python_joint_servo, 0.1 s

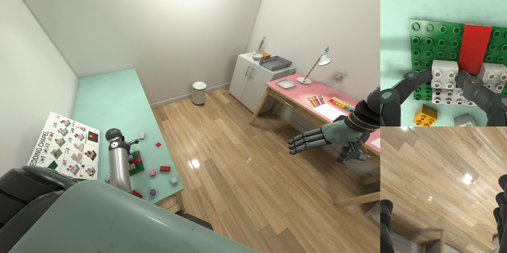R joints -39 134 40 112 -70 27 55, 491 -318 399, 0 0 -100, 0 100 0, 126, tips 0 -75 145, 23 74 147, 0 74 147, -23 74 147. L joints 3 4 44 93 6 -98 -2, 365 539 34, -1 0 -100, -68 -74 0, 25, tips 0 23 144, 23 -101 131, 0 -20 146, -23 -96 135. Torso joints 856. Base. Head 20 49. Camera 127 26 799, 62 22 -75, 34 -94 0
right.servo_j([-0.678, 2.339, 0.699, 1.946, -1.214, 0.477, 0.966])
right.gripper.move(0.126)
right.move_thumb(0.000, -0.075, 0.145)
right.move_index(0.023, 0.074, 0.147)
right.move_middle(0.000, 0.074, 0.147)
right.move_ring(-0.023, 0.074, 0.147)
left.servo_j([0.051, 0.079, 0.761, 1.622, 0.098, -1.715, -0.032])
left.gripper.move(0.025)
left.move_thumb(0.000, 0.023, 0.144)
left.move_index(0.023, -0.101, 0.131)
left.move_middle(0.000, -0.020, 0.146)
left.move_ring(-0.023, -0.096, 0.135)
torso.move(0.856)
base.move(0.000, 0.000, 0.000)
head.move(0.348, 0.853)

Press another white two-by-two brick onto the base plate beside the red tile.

right.servo_j([-0.677, 2.340, 0.700, 1.947, -1.215, 0.478, 0.966])
left.servo_j([0.047, 0.075, 0.763, 1.621, 0.098, -1.713, -0.033])
left.gripper.move(0.010)
left.move_thumb(0.000, -0.001, 0.134)
left.move_middle(0.000, 0.016, 0.127)
left.move_ring(-0.023, -0.098, 0.133)
